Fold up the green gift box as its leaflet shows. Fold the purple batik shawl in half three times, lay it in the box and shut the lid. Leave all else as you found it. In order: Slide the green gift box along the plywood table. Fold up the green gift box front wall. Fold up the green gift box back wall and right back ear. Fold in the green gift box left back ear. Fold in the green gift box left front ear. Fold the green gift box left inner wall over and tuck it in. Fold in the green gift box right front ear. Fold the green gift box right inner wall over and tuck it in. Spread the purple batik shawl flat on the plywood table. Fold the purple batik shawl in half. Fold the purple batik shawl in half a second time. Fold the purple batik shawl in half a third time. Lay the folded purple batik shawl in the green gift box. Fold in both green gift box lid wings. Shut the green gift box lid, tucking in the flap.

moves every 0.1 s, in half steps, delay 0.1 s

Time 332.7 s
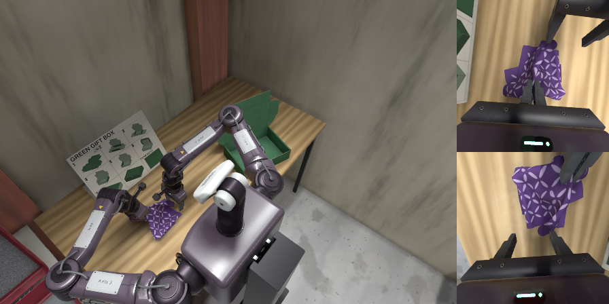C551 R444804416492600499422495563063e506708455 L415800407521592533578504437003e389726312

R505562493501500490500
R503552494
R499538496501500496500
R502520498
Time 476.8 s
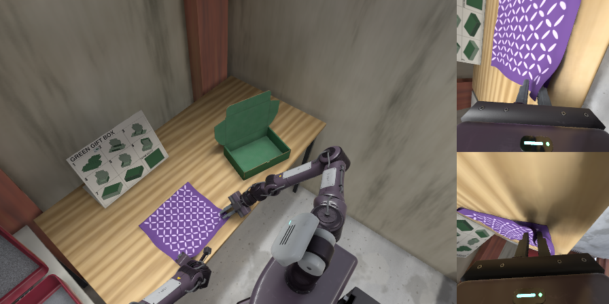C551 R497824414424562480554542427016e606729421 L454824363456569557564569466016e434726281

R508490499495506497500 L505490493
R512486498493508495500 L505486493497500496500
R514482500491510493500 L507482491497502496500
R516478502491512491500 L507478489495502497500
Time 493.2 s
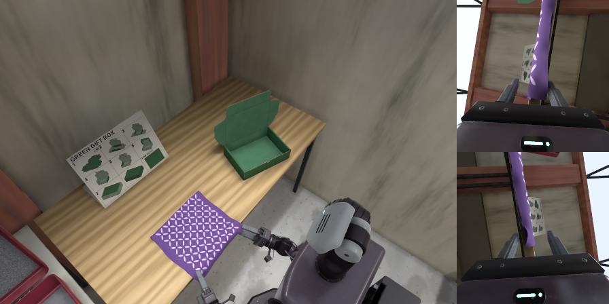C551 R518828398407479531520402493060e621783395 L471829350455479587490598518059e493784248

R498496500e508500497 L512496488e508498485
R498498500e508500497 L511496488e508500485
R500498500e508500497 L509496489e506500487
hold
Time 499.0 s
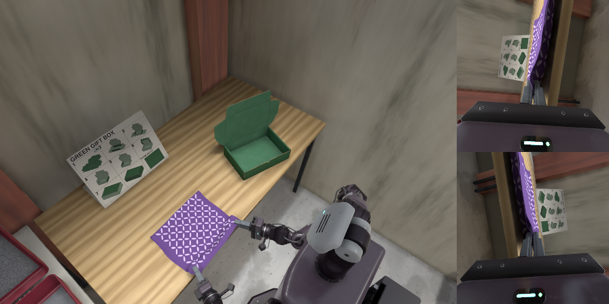C551 R511819403407516535489402516003e632770405 L468820352450516585518598492003e485770234

R484478514478500475500 L482478517478500475500
R482480515478500475500 L482478517478500475500
R482478515479500477500 L482478515478502475500
R482478515479498477500 L482478515478502475500
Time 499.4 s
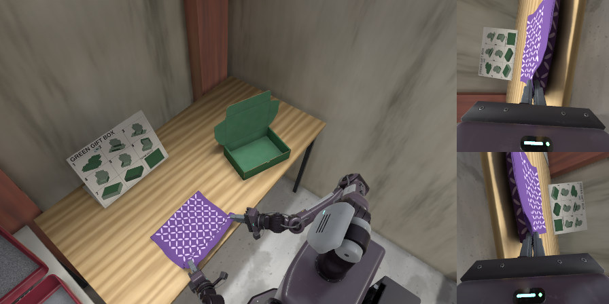C551 R507814407413538530471410532003e633761412 L464814356456539581537590477003e478761231

R480478515478498475500 L482478517478500475500
R480478517478500475500 L484478516481500476500
R482478517481500476500 L482478515481500476500
R484480514481498478500 L482480515481502478500
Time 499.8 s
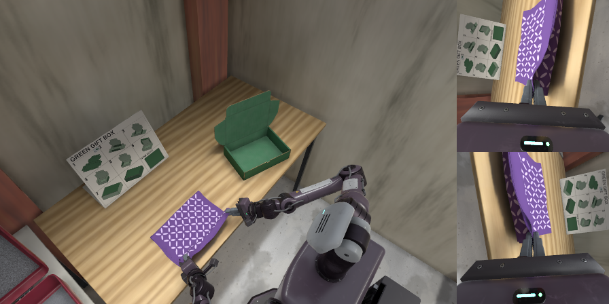C551 R502809410421557522456422545003e630754418 L460809360464557574552578464003e472753232

R484482514483498478500 L482482515481502478500
R484484514483500478500 L482484515481500480500
R484484514483500480500 L484484514483500482500
R484486514485500482500 L486486512485500482500
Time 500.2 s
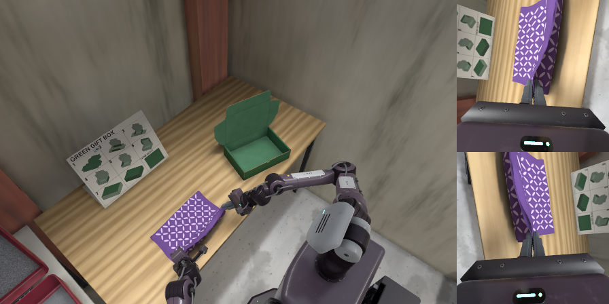C551 R498804414431571514445436554003e622753422 L455804363474571565562564455003e467752240

R486486514488500484500 L486486512486500484500
R486486512488500486500 L486486512486500486500
R487488510490500487500 L488488512488500488500
R487490510490500489500 L487488510490500489500
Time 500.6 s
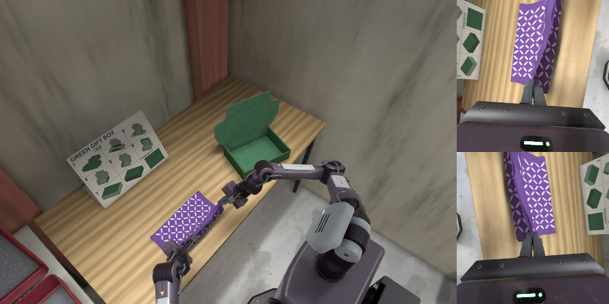C551 R494801417440580507438449560003e611754424 L451801366483580558570551449003e463752251

R489490510493500491500 L489490508493500491500
R495494505495500495500 L497494505495500495500
hold
hold
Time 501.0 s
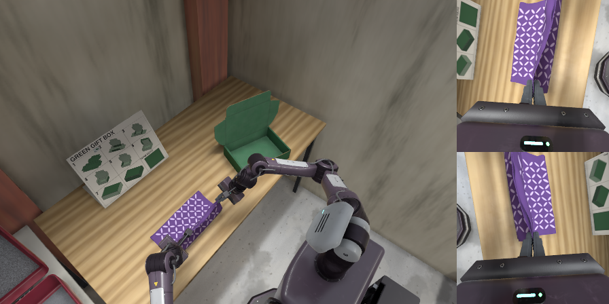C551 R492799419445583503436455562003e603753425 L449799368488583554572544447003e461751257

hold
hold
R495506505497498496500 L493506507497502496500
R488508512495498493500 L486508512493502493500
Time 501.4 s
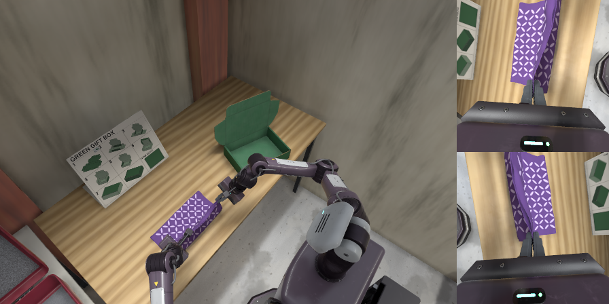C551 R492799419445583502435455562003e603753425 L449799368488584554572544447003e461751257

R480510517493500491500 L482510517493500491500
R480512517492500489500 L482512517493500491500
R480514517495500491500 L480514517493500491500
R480518519495500493500 L480518517493500493500
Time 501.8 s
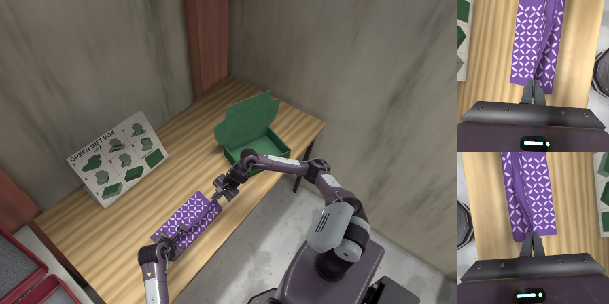C551 R487802423451587497432464564003e595753425 L445802372495587549575536444003e459751265

R478522519495500493500 L480524517493500495500
R478524517495500495500 L478526517495500495500
R478528517495500495500 L478528517495500495500
R478530519495500495500 L478530517495500495500
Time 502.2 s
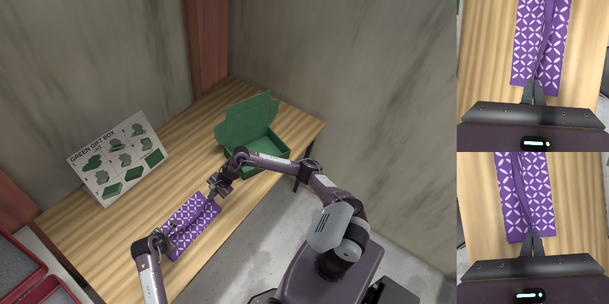C551 R482807427456589494430470565003e587752424 L440807376499589545576529442003e459751273

R478530519497500494500 L478530519495500495500
R478532519497502494500 L480530519495498497500
R478530519497502496500 L480528517497498496500
R480528519495500497500 L480528515497500496500
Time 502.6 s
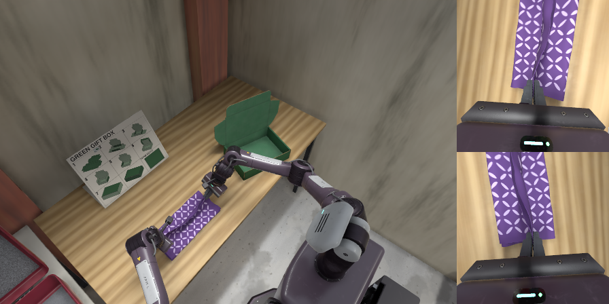C551 R476814432460591491429475566003e576752422 L434814381503591541578524442003e460750284

R480526517495500497500 L480526517495500497500
R482526517497500496500 L482526517495500497500
R482522515499500496500 L484524514497500496500
R484520512 L486520512
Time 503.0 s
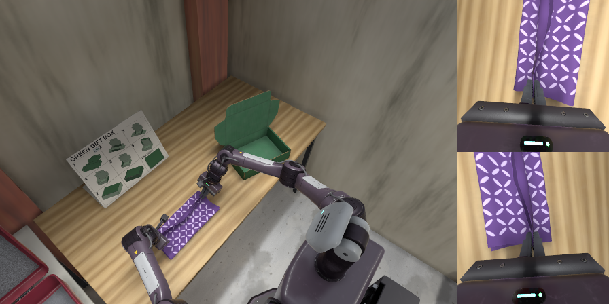C551 R472819436462592488428479567003e569750419 L430819385506592539578520441003e461749292

R486518512498500498500 L487520510498500498500
R489518510 L489516510498500498500
R495510507 L495508507
L500504500
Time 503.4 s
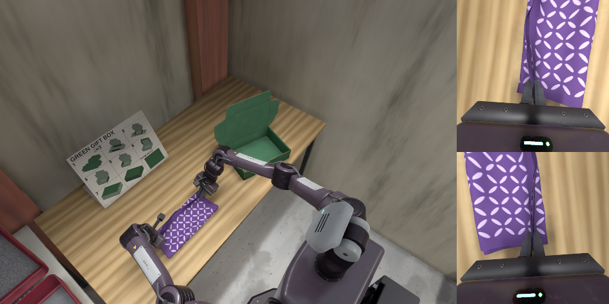C551 R469823438463592487428481567003e560747415 L427823387508592538578518441003e464746301

hold
R502502498
hold
R502502498500500498511 L502502498500500500511
hold
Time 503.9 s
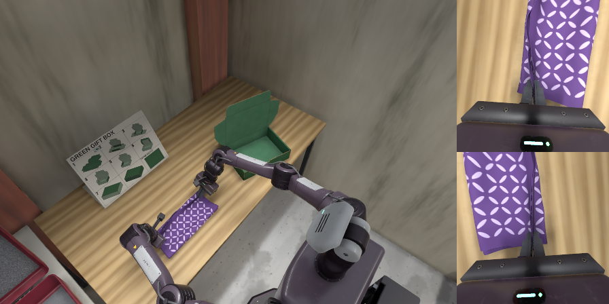C551 R469823439463592487428481567003e559747415 L427823387507592538578518441003e464746302

R500502500500500500500 L500502498
R498502500 L498502500
R498498500
R498498500 L500500502
